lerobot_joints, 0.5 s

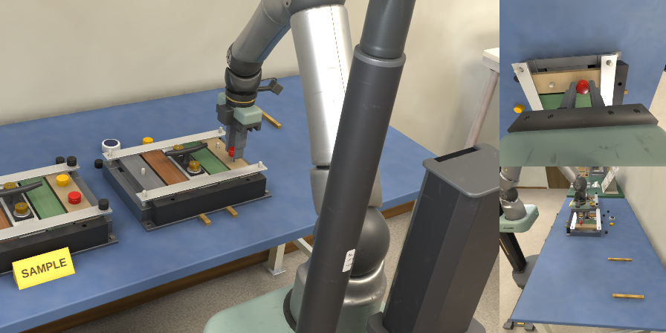R joints 8 30 -7 105 5 45 73, 529 -114 864, 0 0 -100, -100 -1 0, 24. Torso joints 452. Base. Camera -492 622 1592, 68 -52 -52, -55 -83 11
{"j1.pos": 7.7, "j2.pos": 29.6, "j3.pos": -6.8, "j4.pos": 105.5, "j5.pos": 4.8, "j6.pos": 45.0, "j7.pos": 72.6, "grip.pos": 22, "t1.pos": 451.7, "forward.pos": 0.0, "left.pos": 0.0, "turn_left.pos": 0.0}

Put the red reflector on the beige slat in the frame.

{"j1.pos": 7.7, "j2.pos": 30.9, "j3.pos": -6.7, "j4.pos": 106.0, "j5.pos": 5.0, "j6.pos": 43.2, "j7.pos": 72.5, "grip.pos": 10, "t1.pos": 451.7, "forward.pos": 0.0, "left.pos": -0.2, "turn_left.pos": 0.0}
